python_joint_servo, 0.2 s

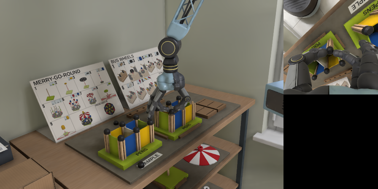R joints -22 42 13 113 -20 27 -22, 565 327 136, 0 0 -100, 30 95 0, 16, tips 0 -23 159, 30 95 176, 0 17 161, -30 95 176. Torso joints 619. Camera -377 849 627, 86 -36 -36, -40 -91 -5
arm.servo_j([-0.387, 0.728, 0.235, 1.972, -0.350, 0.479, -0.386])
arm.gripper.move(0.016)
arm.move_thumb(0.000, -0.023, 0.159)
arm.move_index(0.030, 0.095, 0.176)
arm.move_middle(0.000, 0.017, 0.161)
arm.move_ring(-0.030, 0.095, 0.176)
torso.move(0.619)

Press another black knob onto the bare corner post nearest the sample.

arm.servo_j([-0.389, 0.735, 0.231, 1.971, -0.353, 0.472, -0.384])
arm.gripper.move(0.001)
arm.move_thumb(0.000, 0.000, 0.144)
arm.move_index(0.030, 0.096, 0.176)
arm.move_middle(0.000, -0.016, 0.136)
arm.move_ring(-0.030, 0.094, 0.177)
